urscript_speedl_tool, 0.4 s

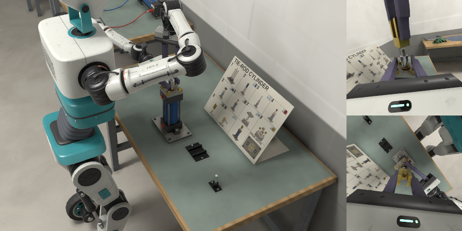R 0 938 1404, 0 100 0, -92 0 39, 40. L 2 1020 1403, 60 9 -79, -80 0 -61, 46. Base. Camera 1278, 0 65 76, 100 -1 0

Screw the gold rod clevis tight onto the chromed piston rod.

speedl(in_tool([0.004, -0.002, 0.035, 0.01, 0.00, 0.00]), a=5) # right
rq_move(252) # right
speedl(in_tool([0.000, 0.000, 0.000, 0.00, 0.00, 0.00]), a=5) # left
rq_move(238) # left
set_base([0.000, 0.000, 0.000])
